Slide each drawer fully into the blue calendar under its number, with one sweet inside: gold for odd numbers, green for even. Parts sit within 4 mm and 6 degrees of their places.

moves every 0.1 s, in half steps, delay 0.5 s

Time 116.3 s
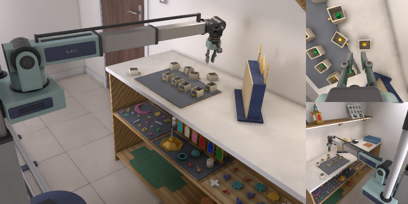C530 R586662670495598520597499525022e567607646

hold
B500497500
B500486500
B500470500
B500456500
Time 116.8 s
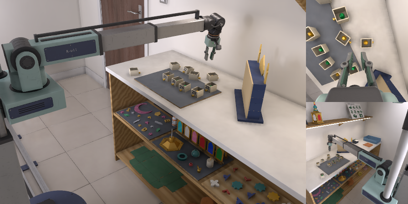C530 R585660669495598520597500525022e566605645

B500447500
B500445500
B500447500
B500454500
B500466500
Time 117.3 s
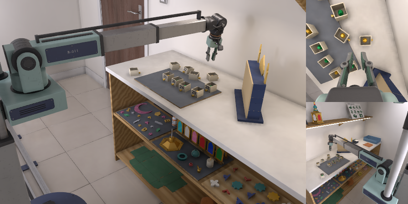C530 R588660664495598520597500525022e569605641

B500481500
hold
R498500504498500500500
hold
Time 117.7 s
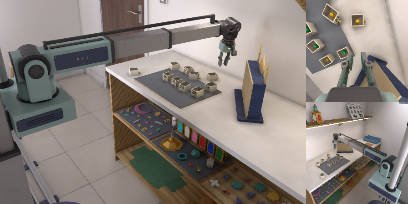C530 R604660643495598520597500525022e586605618

hold
hold
hold
R498498494500506500538
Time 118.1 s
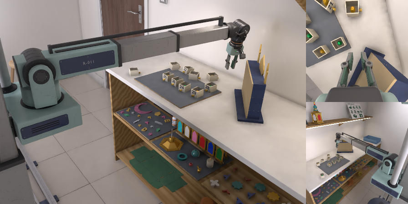C530 R609660637495598521597500525022e589605614

R498498486500514500500
R497494472498526500500
R495492460498536500500
R493492452498544500500
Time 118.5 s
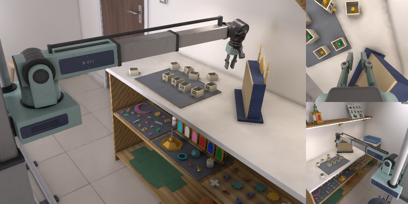C530 R608660637495598520597500525022e589605614

R494492448498546500500
R494492446496548500500
R494490446496548500500
R492490448496548500500
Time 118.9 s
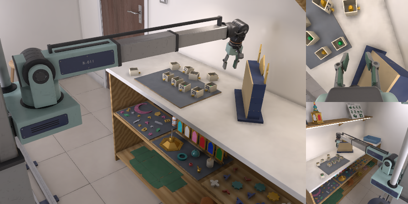C530 R608659635497598520599500515058e588604612

R492490448498548500500
R494492446498548502500
R494490446498548502500
R494490446498548502500
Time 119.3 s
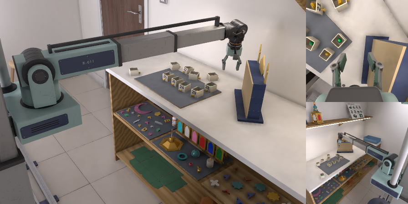C530 R607658624503598518599500484060e583602603

R494490448496548502500
R494490448496548502500
R494490448498548502500
R494490446498548502500
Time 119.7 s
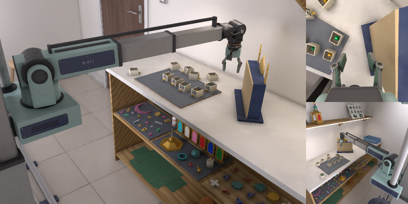C530 R606656615507599515590500456060e579601596

R492490446498548502500
R492492446498548502500
R492492448498548502500
R492492446498548502500
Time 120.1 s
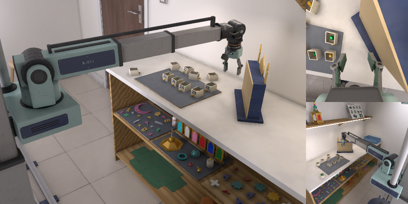C530 R605654607509599511576500435060e577600591

R494490446498548502500
R494490446498548502500
R492490448500548504500
R492492448500548504500
